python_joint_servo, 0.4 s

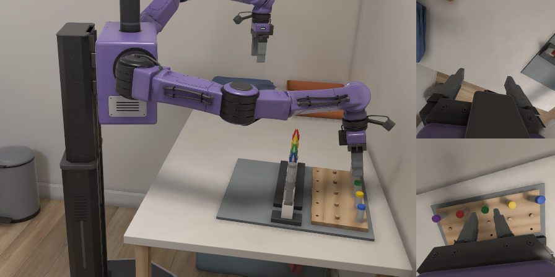R joints 84 34 96 52 49 96 9, 691 -317 911, 18 -6 -98, -32 -95 0, 36. L joints 143 43 48 97 -23 -103 71, 502 241 1102, 0 0 -100, 0 -100 0, 94. Torso joints 736. Base. Camera 115 -1522 1506, 11 92 -38, 99 -11 4
right.servo_j([1.465, 0.587, 1.667, 0.913, 0.857, 1.671, 0.156])
right.gripper.move(0.036)
left.servo_j([2.492, 0.755, 0.830, 1.691, -0.393, -1.806, 1.231])
left.gripper.move(0.094)
torso.move(0.736)
base.move(0.000, 0.000, 0.000)

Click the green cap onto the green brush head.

right.servo_j([1.447, 0.560, 1.675, 0.860, 0.861, 1.627, 0.143])
left.servo_j([2.490, 0.754, 0.830, 1.688, -0.392, -1.806, 1.229])
